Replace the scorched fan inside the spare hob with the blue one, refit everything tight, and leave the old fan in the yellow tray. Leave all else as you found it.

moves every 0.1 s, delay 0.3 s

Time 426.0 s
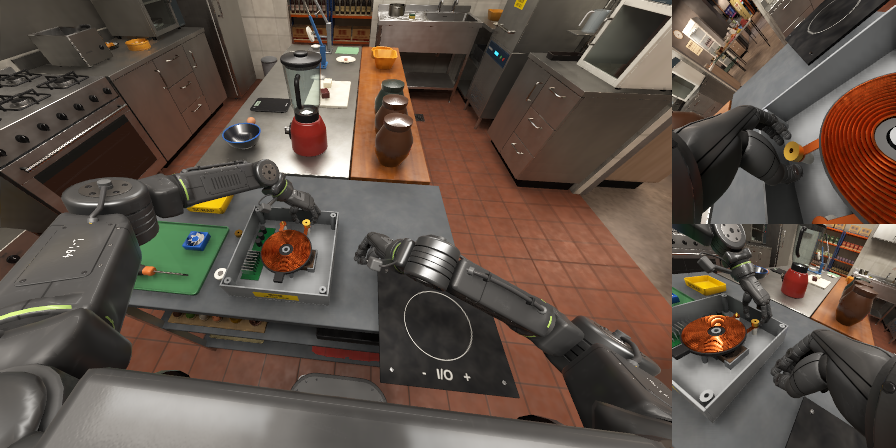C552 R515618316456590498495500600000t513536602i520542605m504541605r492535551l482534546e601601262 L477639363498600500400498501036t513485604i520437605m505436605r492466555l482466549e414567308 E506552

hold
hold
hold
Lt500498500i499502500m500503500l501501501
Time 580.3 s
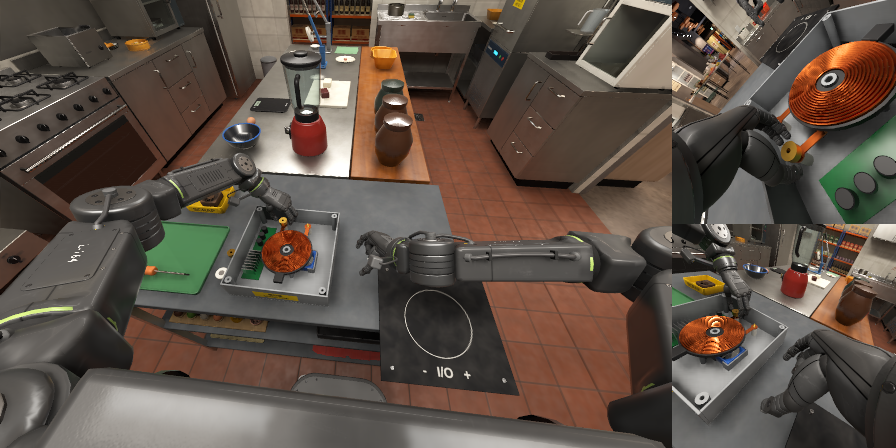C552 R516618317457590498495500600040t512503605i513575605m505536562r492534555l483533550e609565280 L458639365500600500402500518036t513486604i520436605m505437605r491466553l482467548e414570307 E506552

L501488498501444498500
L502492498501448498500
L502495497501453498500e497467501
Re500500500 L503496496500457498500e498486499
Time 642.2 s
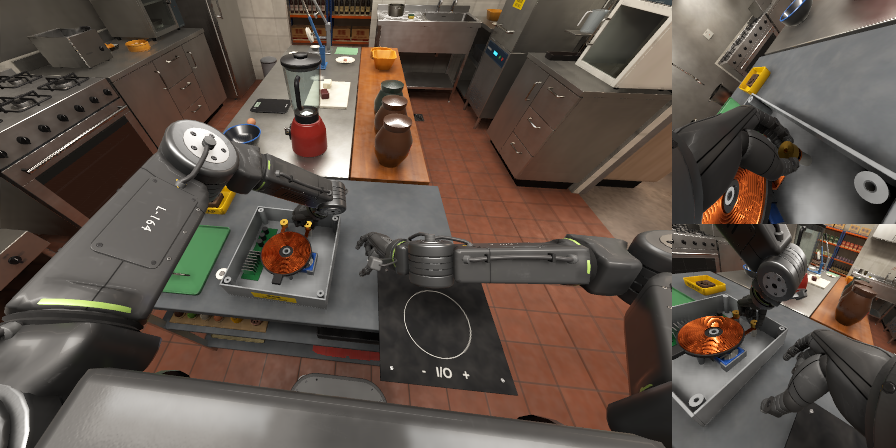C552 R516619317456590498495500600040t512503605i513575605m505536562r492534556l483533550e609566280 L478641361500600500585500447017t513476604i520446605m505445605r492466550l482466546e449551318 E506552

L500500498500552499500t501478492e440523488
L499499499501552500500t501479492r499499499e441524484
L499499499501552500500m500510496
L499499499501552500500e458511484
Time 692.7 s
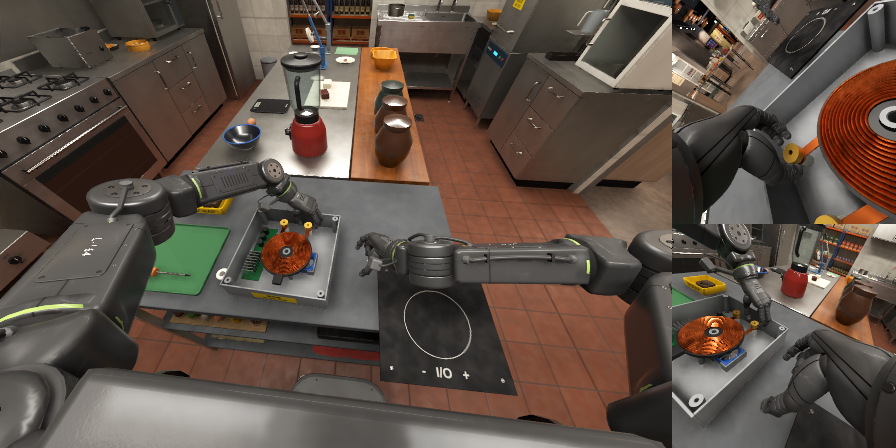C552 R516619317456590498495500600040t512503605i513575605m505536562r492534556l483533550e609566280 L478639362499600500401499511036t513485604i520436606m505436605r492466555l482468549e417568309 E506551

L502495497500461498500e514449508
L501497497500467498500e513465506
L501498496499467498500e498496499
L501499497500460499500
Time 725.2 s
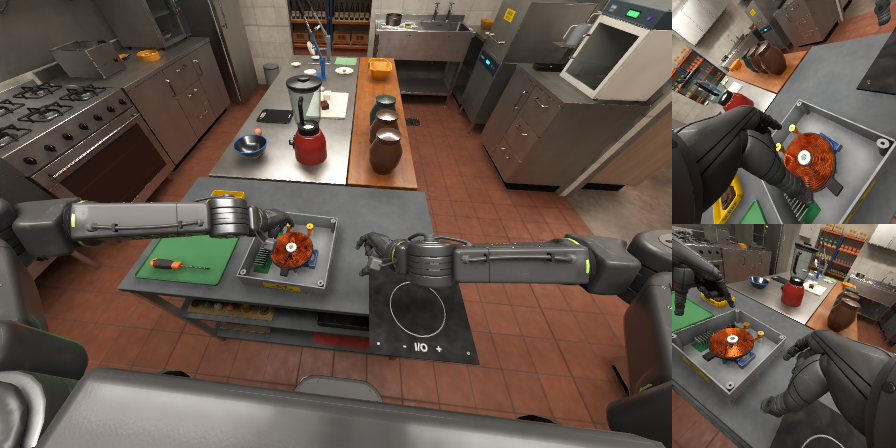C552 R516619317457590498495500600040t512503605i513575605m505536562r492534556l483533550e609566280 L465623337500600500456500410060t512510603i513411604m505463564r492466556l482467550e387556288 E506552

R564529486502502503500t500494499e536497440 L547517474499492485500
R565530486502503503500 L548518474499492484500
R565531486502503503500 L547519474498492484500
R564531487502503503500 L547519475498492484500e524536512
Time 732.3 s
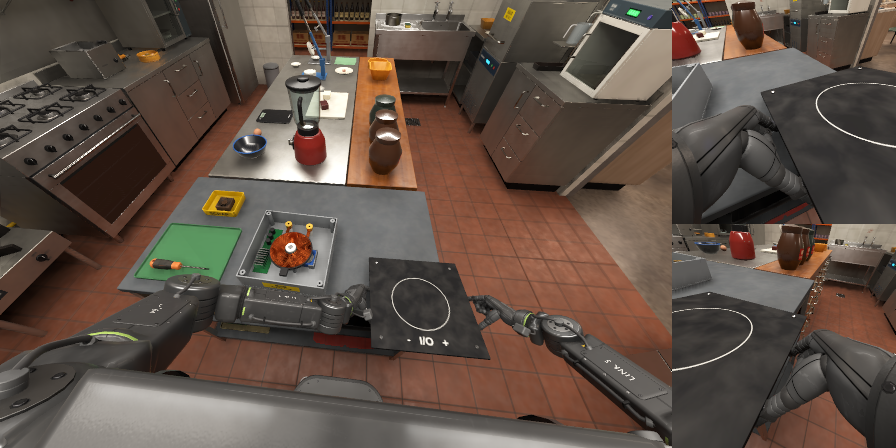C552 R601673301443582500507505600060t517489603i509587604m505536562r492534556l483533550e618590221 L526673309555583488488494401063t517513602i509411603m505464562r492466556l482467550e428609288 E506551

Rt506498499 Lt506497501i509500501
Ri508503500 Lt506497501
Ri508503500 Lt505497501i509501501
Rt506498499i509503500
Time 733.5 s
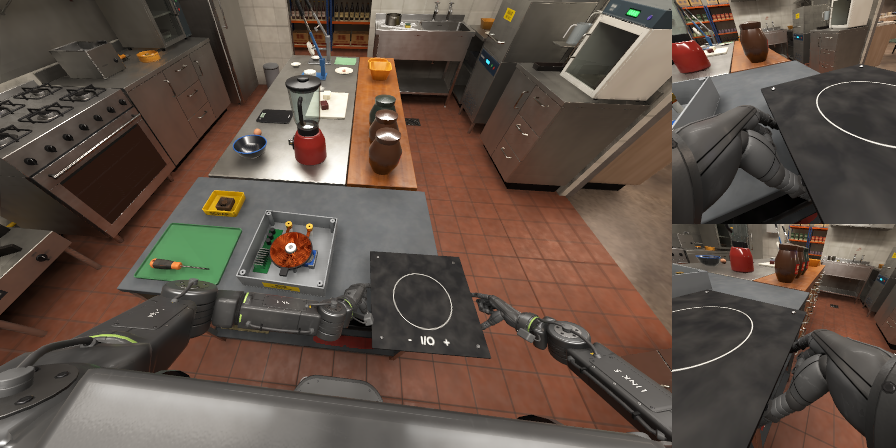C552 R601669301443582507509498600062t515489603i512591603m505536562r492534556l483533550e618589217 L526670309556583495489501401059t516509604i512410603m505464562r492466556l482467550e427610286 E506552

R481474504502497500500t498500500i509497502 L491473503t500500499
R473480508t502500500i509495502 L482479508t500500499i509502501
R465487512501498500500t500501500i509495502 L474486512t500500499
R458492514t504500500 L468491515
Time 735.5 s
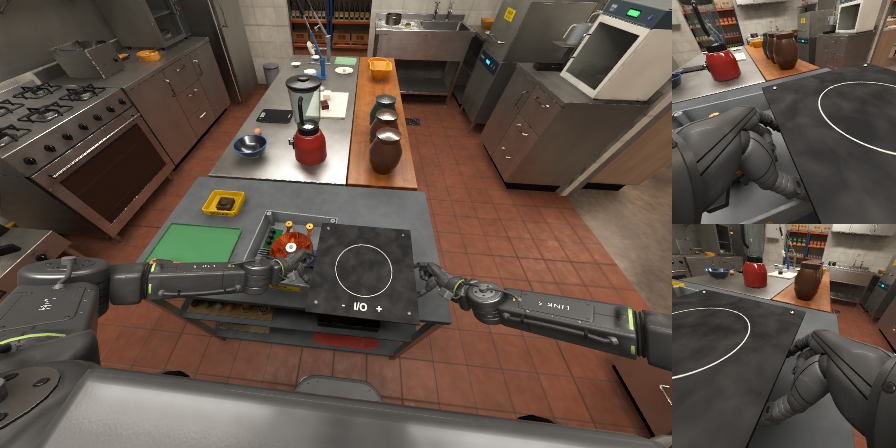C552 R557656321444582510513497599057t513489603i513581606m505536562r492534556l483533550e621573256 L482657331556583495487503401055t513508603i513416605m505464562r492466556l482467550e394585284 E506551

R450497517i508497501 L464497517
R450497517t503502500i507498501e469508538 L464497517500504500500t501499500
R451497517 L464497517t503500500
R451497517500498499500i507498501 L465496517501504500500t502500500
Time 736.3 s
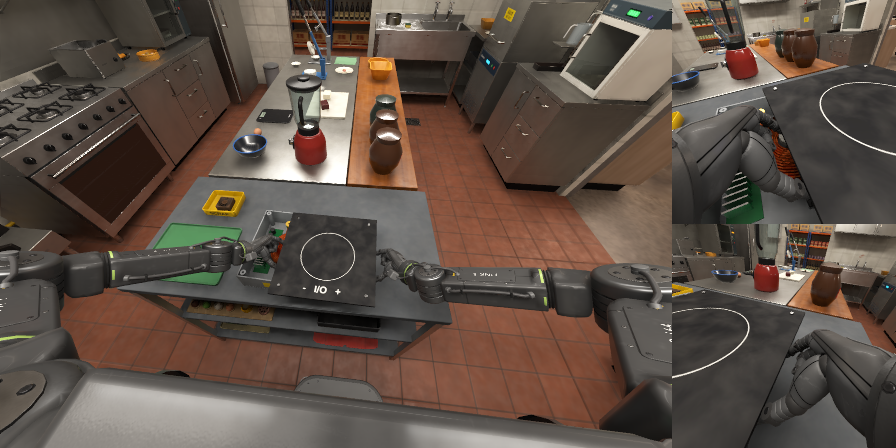C552 R530656333444582510514497599054t515492603i514581606m505536562r492534556l483533550e607579277 L455657344556583494486503401053t514507603i513420606m505464562r492466556l482467550e387575280 E506552

R452496517t502500500e459503527 L465497517501504500500
R452496517501498500500e458503525 L466497517t503500500
R454497516t502500500e458504522 L468497516501504500500
R459499514501499500500i506498501e461505518 L473500514t501500500i507504501
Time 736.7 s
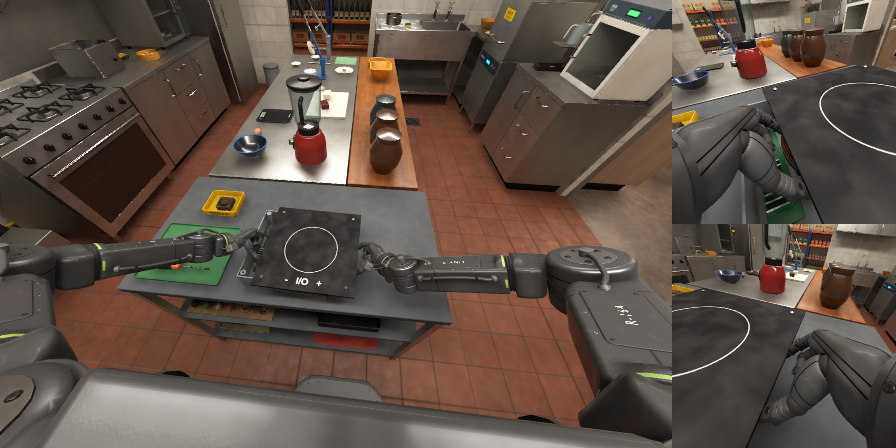C552 R517657338445583511514497599053t515493603i514581605m505536562r492534556l483533550e596581285 L442656350556582494485503401053t515507603i514420606m505464562r492466556l482467550e386572281 E506551

R467503510i506497501e468506512 L481503510500504500500t502500500
R478508506e476508506 L491508505t501500500
R487509502i506496501e483508503 L500509501i507504502
Lt503500500
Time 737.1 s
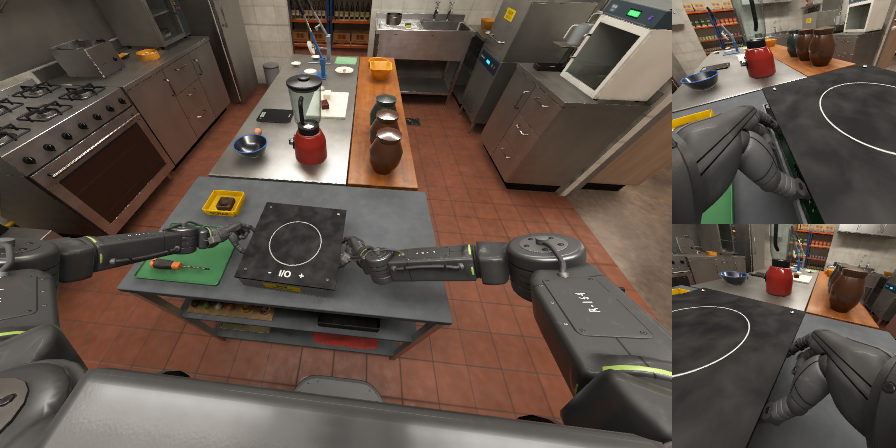C552 R504657344445583511515497599053t514493603i514581605m505536562r492534556l483533550e585583292 L429657356556582494484503401053t515507603i514420606m505464562r492466556l482467550e388571283 E506551

Lt502500500
hold
Ri506497501 Li507503501
Ri506496501
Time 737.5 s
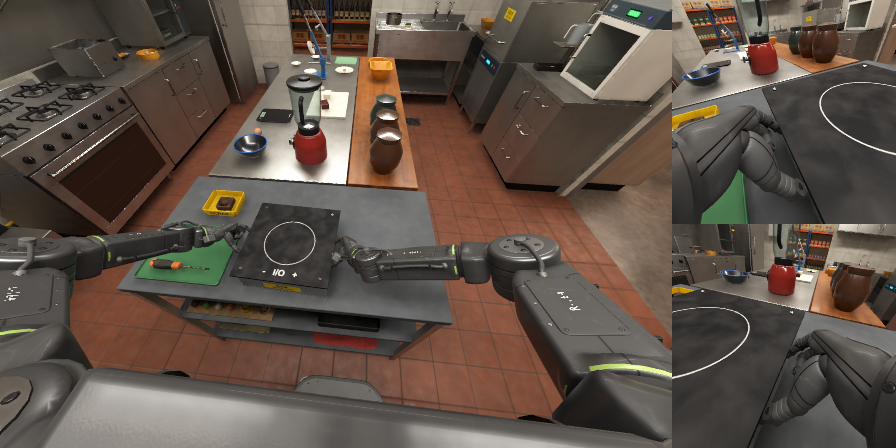C552 R500660346445583512516497599053t514493603i513580606m505536562r492534556l483533550e580586292 L425660358556583493484502401053t515507602i513420606m505464562r492466556l482467550e390574285 E506551

Ri506496502 Li507501500
Lt503499500i507500500
Lt502499500
Rt504501500 Li507499500
Ri506497501
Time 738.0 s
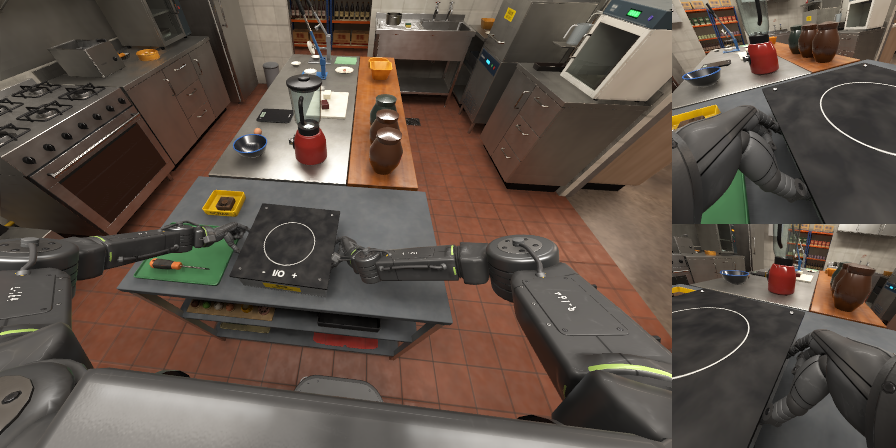C552 R500660346445583512516497599052t513492603i513579606m505536562r492534556l483533550e580586293 L424660358556583493483503401053t515508602i513420606m505464562r492466556l482467550e390574285 E506552

Ri507498500
Rt503500500i506499500
R495498499500497501500i507500500 L509497498i507502501
R496499500 L509498499i507503501
R497500500499498501500 L510498500500503500500t501501500i506504501
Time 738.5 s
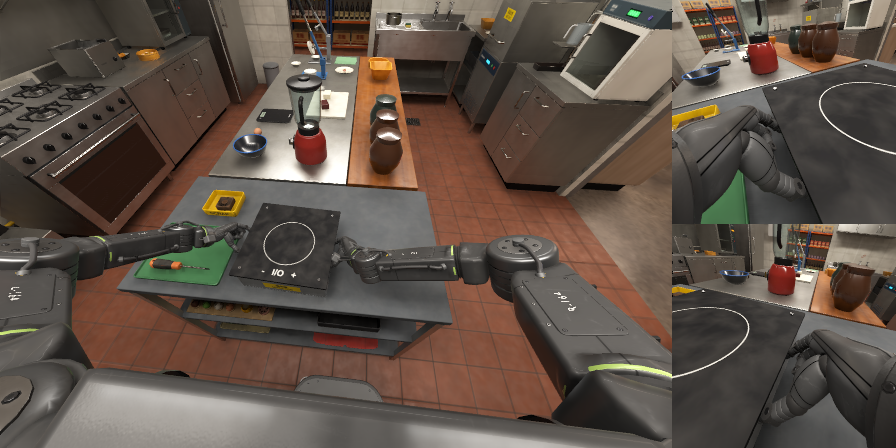C552 R500660346445583512516496599052t515493603i513579606m505536562r492534556l483533550e579586293 L425660358556583493483502401053t514506603i513417605m505464562r492466556l482467550e390574285 E506552

R497500501499498501500i506500501 L510498501499504500500t502501500
R497500501 L510498501
R496500500i506499501 Lt503500500i506504501
Li507504502
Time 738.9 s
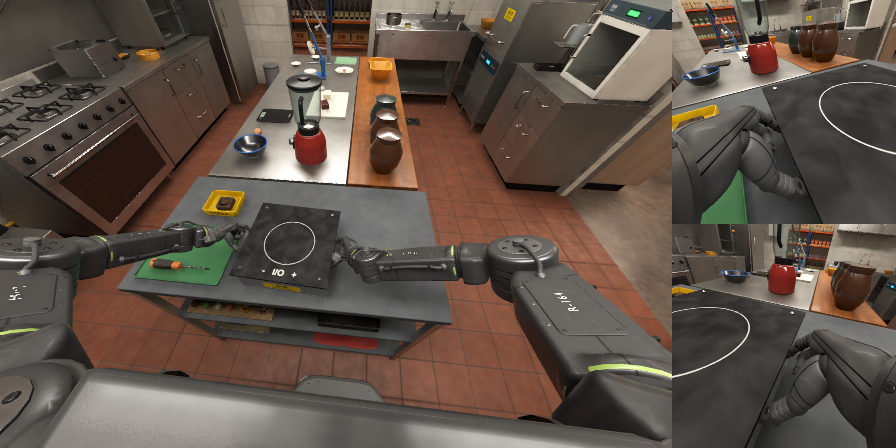C552 R500660346445583511516497599052t515493603i513580606m505536562r492534556l483533550e580586293 L425661359556583492483502401053t514506603i513418605m505464562r492466556l482467550e391575286 E506551

Rt502501500 Lt502500500i507505502
Ri506500500
Rt501501500
Rt502500500 Lt503500500
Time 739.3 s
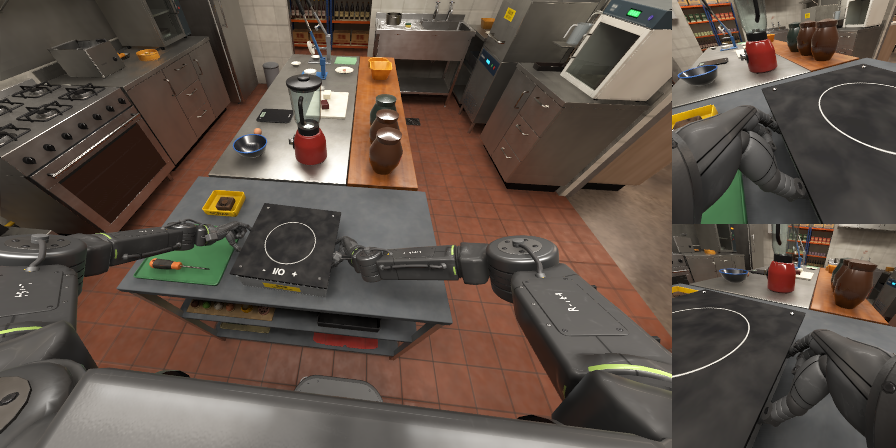C552 R500661346444582510516498599054t515492602i513580606m505536562r492534556l483533550e579586292 L425661359555583491482501402053t514507603i513419605m505464562r492466556l482467550e392575287 E506551

Rt501500500i507500500 Lt502500500
Rt503500500
Rt501500500i507499501 Li508503501
Rt503499500
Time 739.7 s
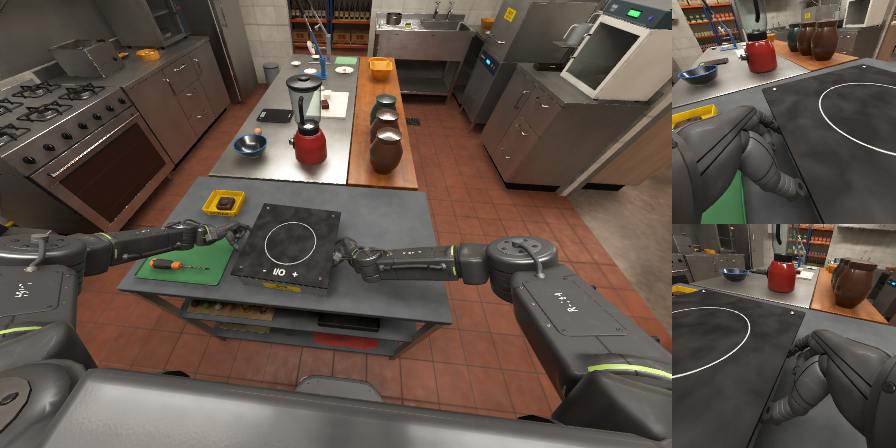C552 R500661346444582510516498599053t514493603i513581605m505536562r492534556l483533550e580586292 L425661359555583491482501402053t515507603i513420606m505464562r492466556l482467550e392574287 E506552

R496497499t502500500i507498501 L508498497
R496499498t503499500i507497501 L508499496
R496500498i507497501 L508501496i507502501
R496501498t502500500i507497501 L508501496
R496501498t502500500 L508501497
R496501498i507497501 L508501497i508502501
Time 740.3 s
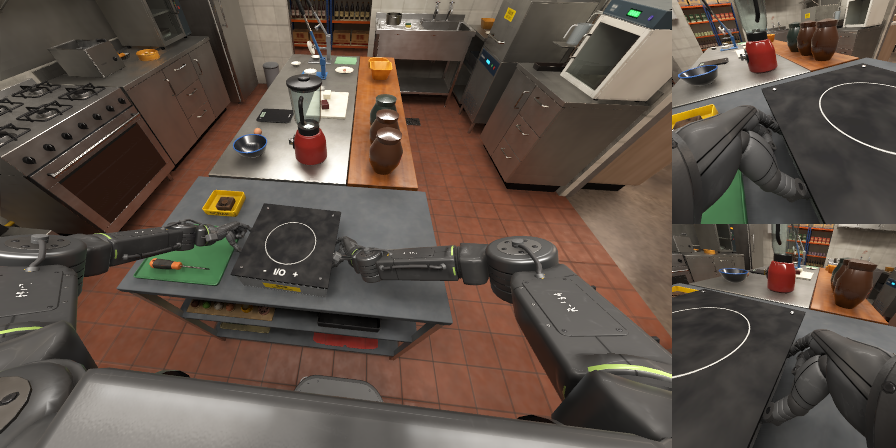C552 R500661346444582511516498599053t514494603i513581605m505536562r492534556l483533550e579587292 L425661359555583491482501402053t515507603i513420606m505464562r492466556l482467550e392575287 E506552

R495500498i507497501
R495499498i507496501 L508499497
R495498497 L508498496
Ri507496502 L508498495i508502500
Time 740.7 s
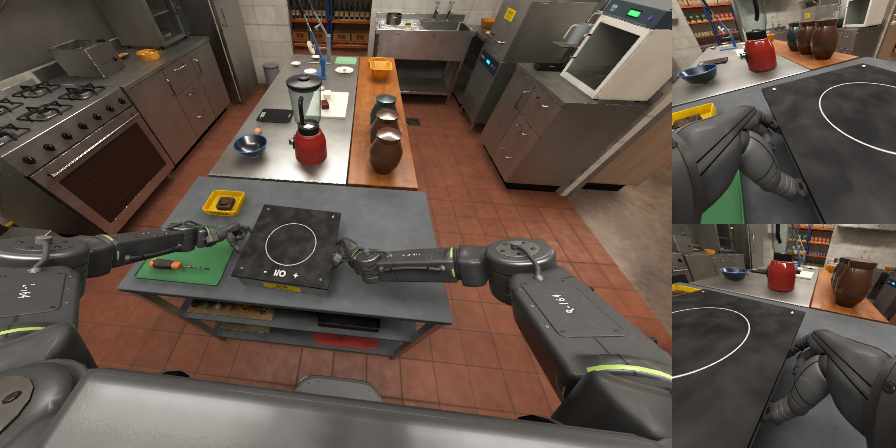C552 R500663346444582511516498599052t513493603i513580605m505536562r492534556l483533550e579588292 L425662359555583491482501402053t515507603i513419606m505464562r492466556l482467550e392576287 E506552

R495497496
R495497496t503500500 L508497495i508501500
R495497496 L508497495i507501501
R495497496 L508497495i507501501
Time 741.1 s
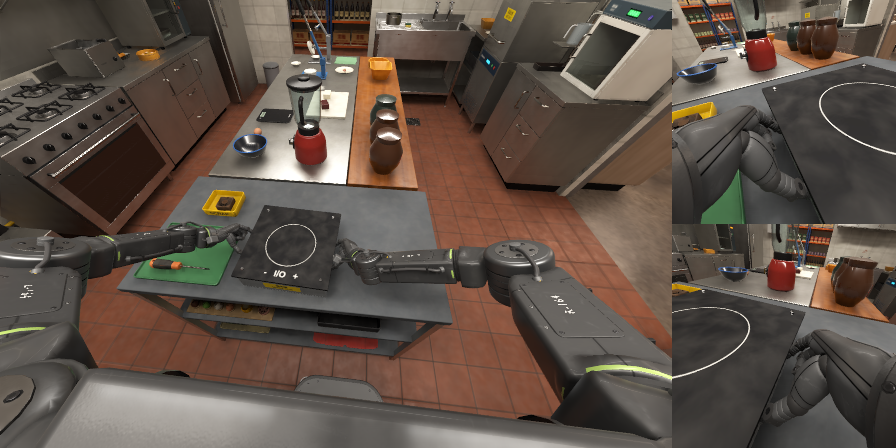C552 R500663346444582511516498599052t513493603i513580606m505536562r492534556l483533550e579588291 L425663358555583491482501402053t515507603i513419606m505464562r492466556l482467550e392576286 E506551

Ri507497500 Li507502501
R495498497t503500500i507498500 L508499497t503500500i507503501
R495499498i507499500 L508500497t502500500i507504501
R495501499 L508500498
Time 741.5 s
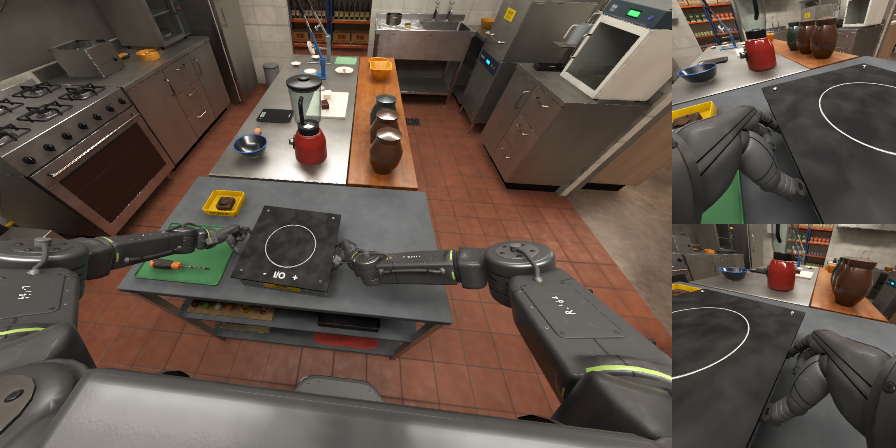C552 R500663345444582511516498599052t514493603i513580606m505536562r492534556l483533550e579588291 L425663358555583491482501402053t514507603i513419605m505464562r492466556l482467550e392576286 E506552

L508500498i507504502
R495500499t503500500 Li507504502
Rt503500500i507499501
Ri507498501
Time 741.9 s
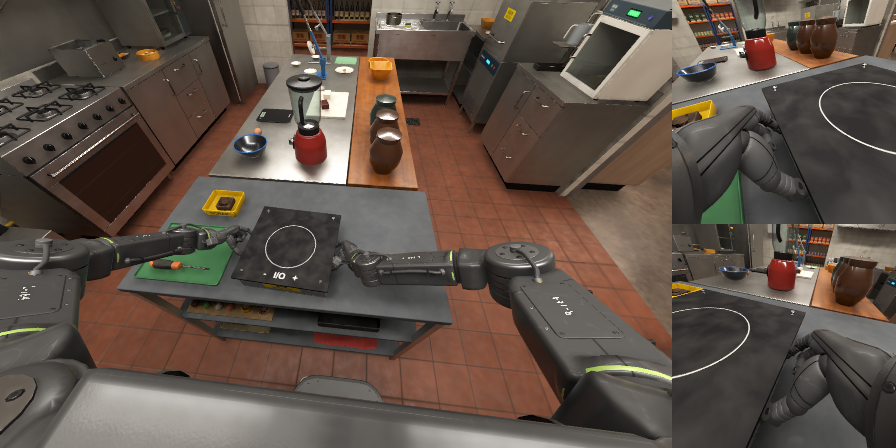C552 R500664345444582511516498599052t514493603i513579606m505536562r492534556l483533550e579589291 L425664357555583491482501402052t514507603i513420605m505464562r492466556l482467550e392576286 E506551

Lt502500500
hold
Ri507497501 Li506504501
hold
R496499499 L507500497i506503501
R498500499 L506500498
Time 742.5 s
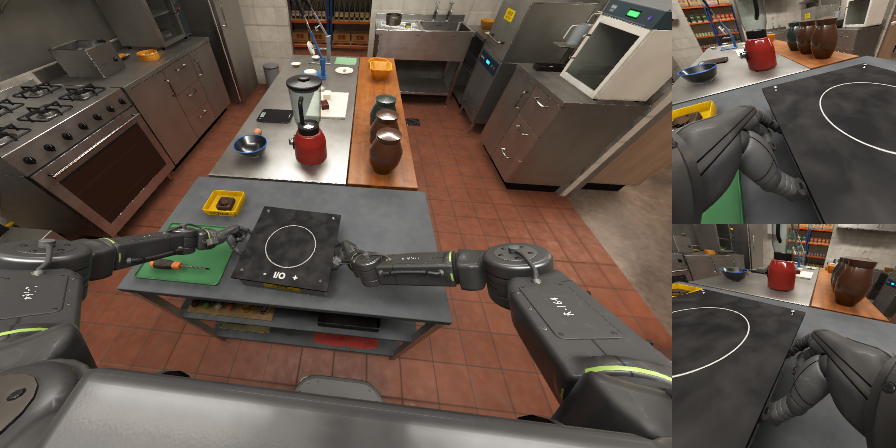C552 R500664345444582511516498599052t515493603i514579606m505536562r492534556l483533550e579589291 L425664358555583491483501402053t515507603i513419606m505464562r492466556l482467550e392577287 E506552

R500500498 L504500498
R501500498i506497501 L502500498i506503501
R506500497 L497500499
R514499496t499498501e509493500 L489499500t500503501i505502501
R519490495t498497501e516487500 L484490501t499504500
R521476496 L482475501t499503500i502500500
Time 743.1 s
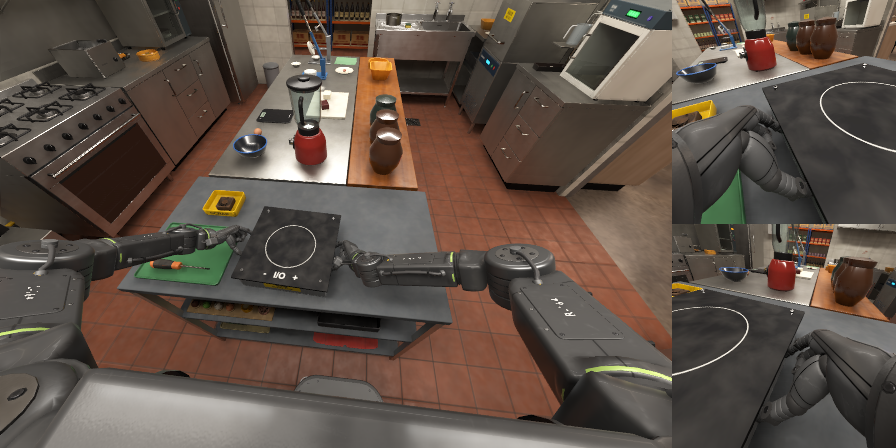C552 R501665345444582511516498599052t517493603i516579606m505536562r492534556l483533550e579590291 L424664358556583491482501402053t516507603i515419606m505464562r492466556l482467550e393577287 E506552

R517459497t497499500i495508499 L485458501t496501500i495493498
R511446498i494511498e522460508 L491444500i494491497
R506448498i494510497 L496447499i494492497
R503465498 L499464498
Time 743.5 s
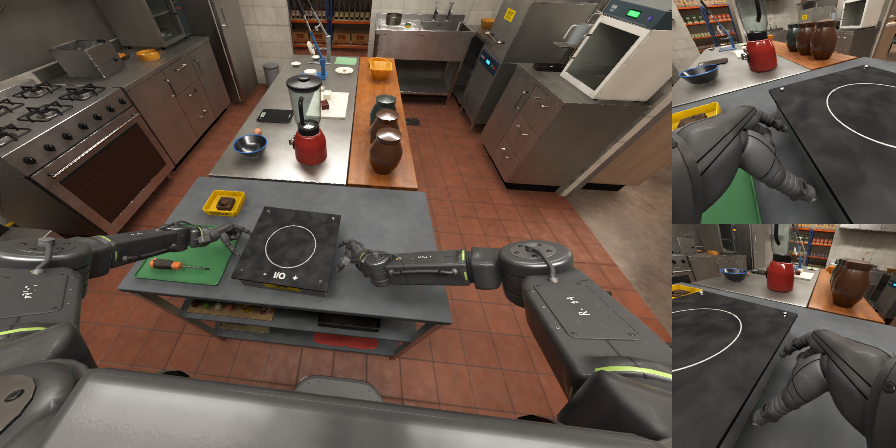C552 R506661344444582510514498599054t515490603i520577607m505536562r492534556l483533550e584587290 L420661359555583490480501402056t516510603i520420607m505464562r492466556l482467550e392576287 E506551

R501482498i498503499 L501482498500500500500
hold
hold
hold
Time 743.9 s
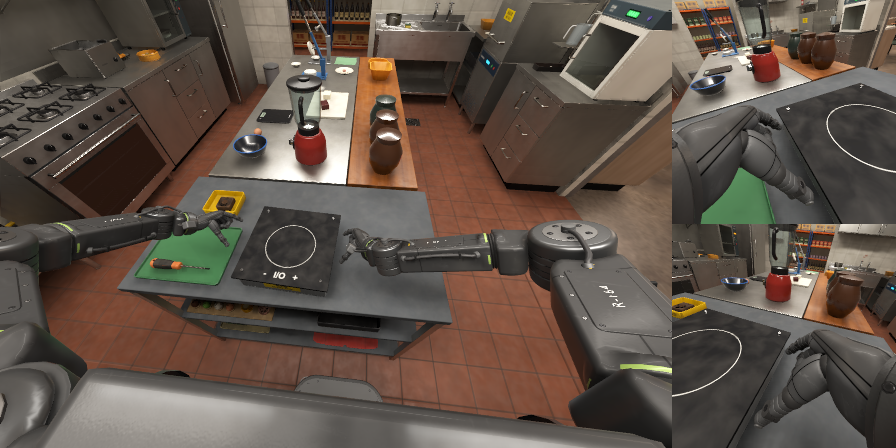C552 R508646344444582510514498599059t513490603i513588604m505536562r492534556l483533550e590576293 L418646359555583490480502402060t513511603i513411604m505464562r492466556l482467550e386565284 E506552

hold
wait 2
L502498498
hold
hold
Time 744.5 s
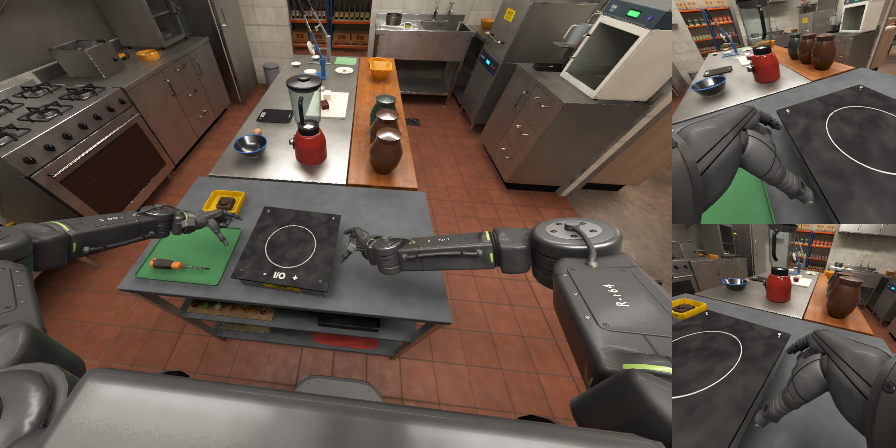C552 R508645344444582510514498599060t513490603i513589604m505536562r492534556l483533550e591574293 L418645359555583490480502402060t513511603i513411604m505464562r492466556l482467550e385564283 E506551

L501498499
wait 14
Li501500500m500500503
Li503500500m500497517
Li505500501m499478536
Li506500501m500458539
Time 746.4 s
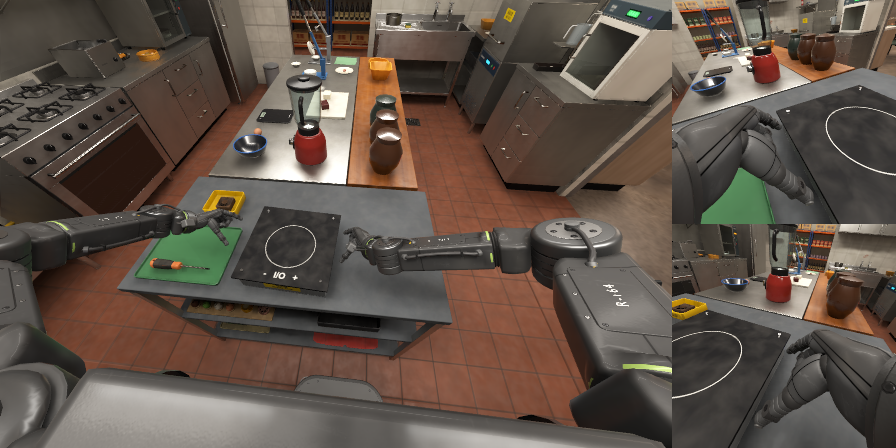C552 R508645344444582510514498599060t513490603i513589604m505536562r492534556l483533550e591574293 L418645359555583490480502402060t513511603i513411604m505464562r492466556l482467550e385564283 E506552

Lm500455526
Li502500500m502467508
Lm501481500
hold
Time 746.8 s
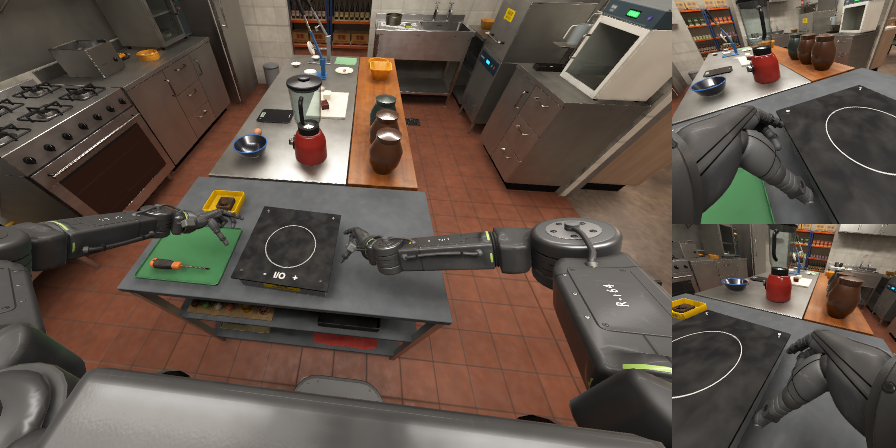C552 R508645344444582510514498599060t513490603i513589604m505536562r492534556l483533550e591574293 L418645359555583490480502402074t512511603i519411604m504437602r492466556l482467550e385564283 E506552

hold
Ri501500500m500500503 Lm500499500
Ri503500500m499503517
Ri506500501m498522536
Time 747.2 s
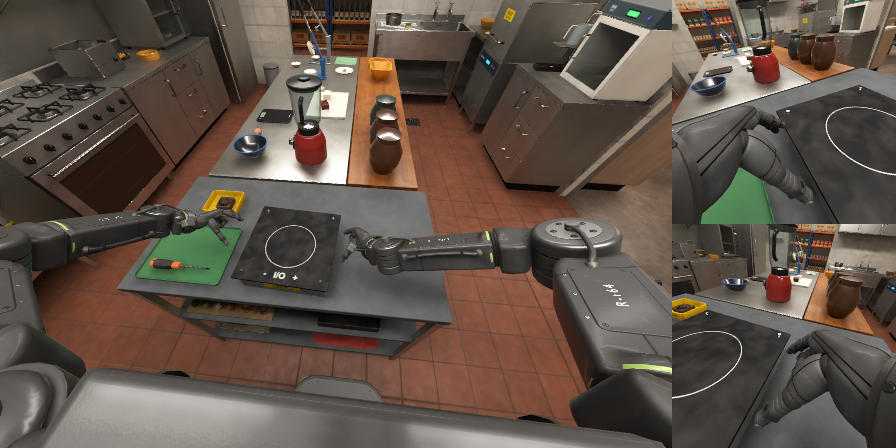C552 R508645344444582510514498599060t513490603i513589604m505536562r492534556l483533550e591574293 L418645359555583490480502402080t512510603i520412605m505410605r492466556l482467550e385564283 E506552

Ri506500500m499542538
Rm501544526
Rm502533508
Rm501519501
hold
